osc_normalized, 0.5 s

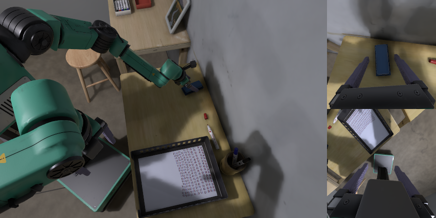R 385 68 403, 0 0 -100, 0 -100 0, 80. L 381 624 48, 30 50 -81, 85 -52 -1, 76. Camera 584 57 854, -27 39 -88, 83 55 -1

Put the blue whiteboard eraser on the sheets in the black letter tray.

[0.000, 0.000, 0.000, 0.000, 0.000, 0.000, -1.00, -0.003, 0.007, -0.096, 0.000, 0.000, 0.000, -0.90]
